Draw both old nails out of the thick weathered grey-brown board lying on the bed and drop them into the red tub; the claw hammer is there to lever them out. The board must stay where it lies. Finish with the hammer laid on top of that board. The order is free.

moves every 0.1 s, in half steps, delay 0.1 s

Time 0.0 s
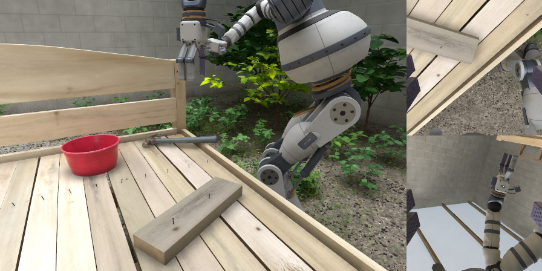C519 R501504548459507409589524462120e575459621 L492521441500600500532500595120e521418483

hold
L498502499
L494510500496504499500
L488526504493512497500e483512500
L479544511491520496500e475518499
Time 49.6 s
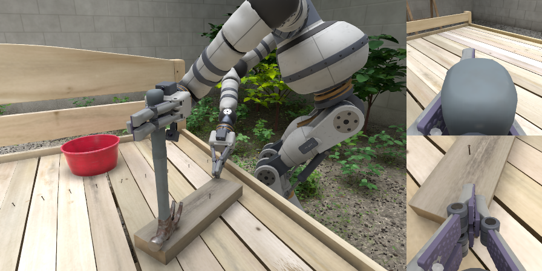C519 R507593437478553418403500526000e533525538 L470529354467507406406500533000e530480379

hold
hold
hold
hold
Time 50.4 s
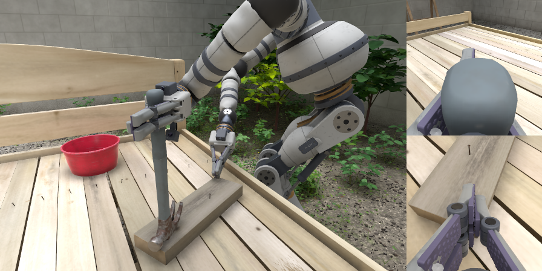C519 R507593437478553418403500526000e533525538 L470529354467507406406500533000e530480379

hold
hold
hold
hold
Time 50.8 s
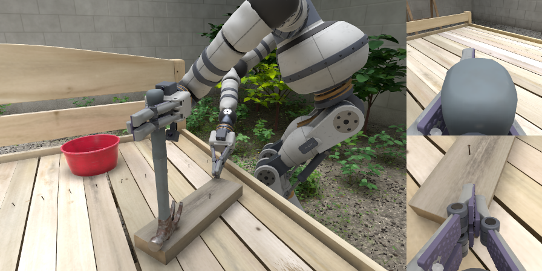C519 R507593437478553418403500526000e533525538 L470529354467507406406500533000e530480379

hold
hold
hold
hold
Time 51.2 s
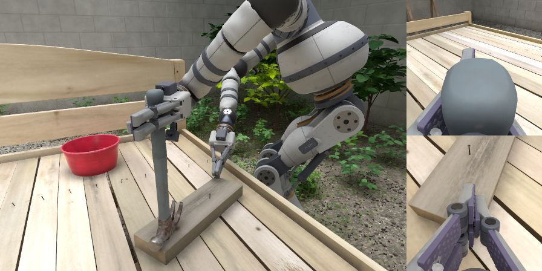C519 R507593437478553418403500526000e533525538 L470529354467507406406500533000e530480379

hold
hold
hold
hold
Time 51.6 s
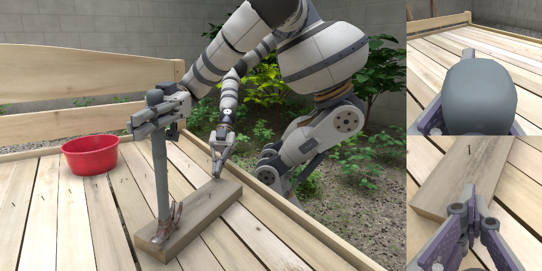C519 R507593437478553418403500526000e533525538 L470529354467507406406500533000e530480379

hold
hold
hold
hold
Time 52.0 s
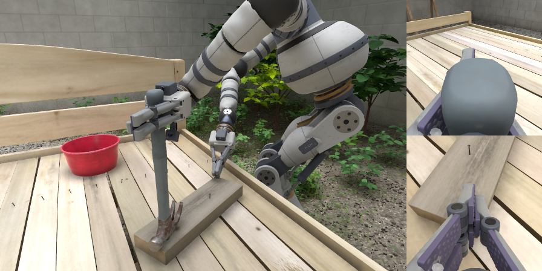C519 R507593437478553418403500526000e533525538 L470529354467507406406500533000e530480379

hold
hold
hold
hold
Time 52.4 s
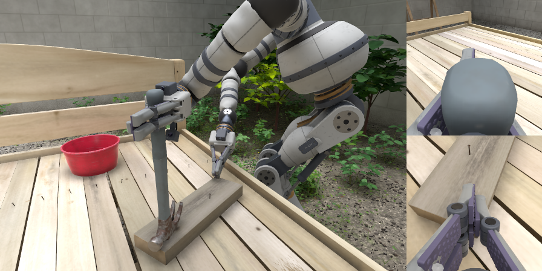C519 R507593437478553418403500526000e533525538 L470529354467507406406500533000e530480379

hold
hold
hold
hold
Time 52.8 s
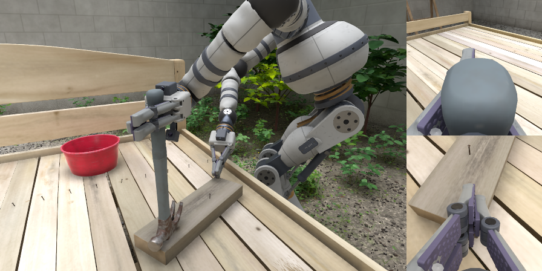C519 R507593437478553418403500526000e533525538 L470529354467507406406500533000e530480379

hold
hold
R500512500
hold
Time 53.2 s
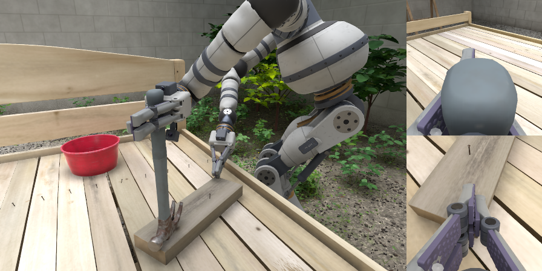C519 R507593437478553418403500526000e534525538 L470529354467507406406500533000e530480379

R501516498
hold
hold
L499502497
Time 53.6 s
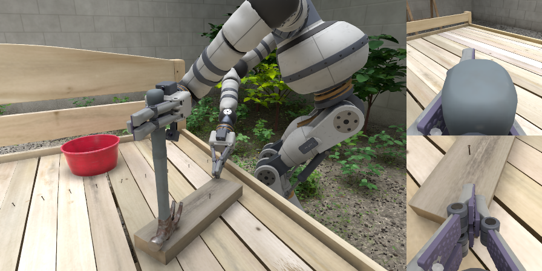C519 R507593437478553418403500526000e534525538 L470529354467506406406500533000e530480379

hold
hold
hold
hold
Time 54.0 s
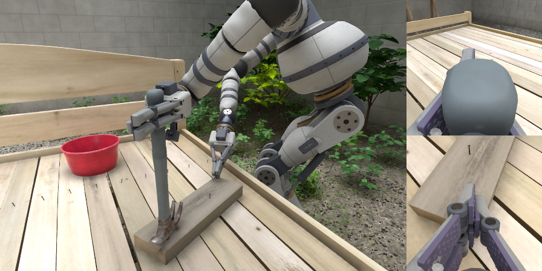C519 R507593437478552418403500526000e534525538 L470529354467506406406500533000e530480379

hold
hold
hold
hold
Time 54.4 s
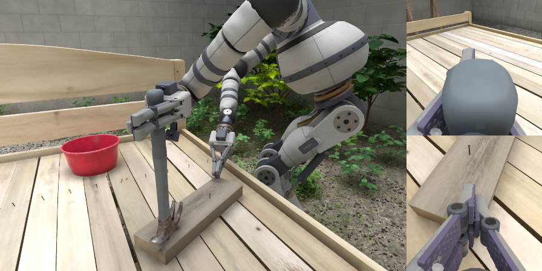C519 R507593437478552418403500526000e534525538 L470529354467506406406500533000e530480379

hold
hold
hold
hold
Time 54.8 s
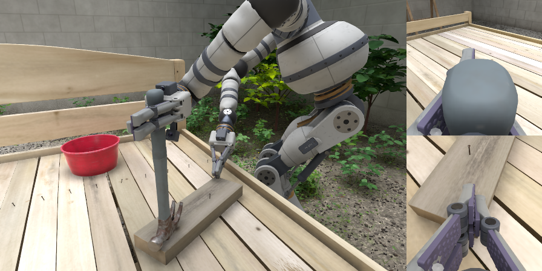C519 R507593437478552418403500526000e534525538 L470529354467506406406500533000e530480379

hold
hold
hold
hold
